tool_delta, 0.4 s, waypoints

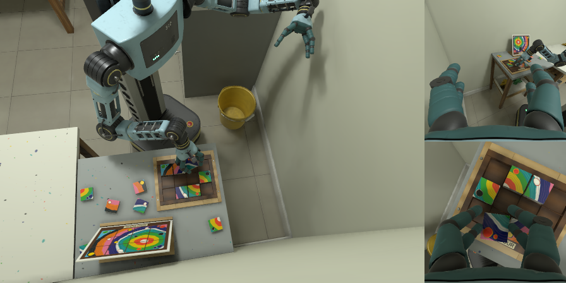R -15 1091 325, 28 90 -33, -82 4 -57, 41, tips 19 -29 131, 19 28 131, -19 31 131, -19 -31 131. L 372 809 725, -31 23 -92, -95 -9 30, 112, tips 19 66 131, 19 -66 131, -19 -66 131, -19 66 131. Base. Camera 1939, 6 93 37, 100 -6 0

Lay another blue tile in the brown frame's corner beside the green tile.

R516459525486525531501t500500500i500500500m500488497r500512497 L500500500 B500500501
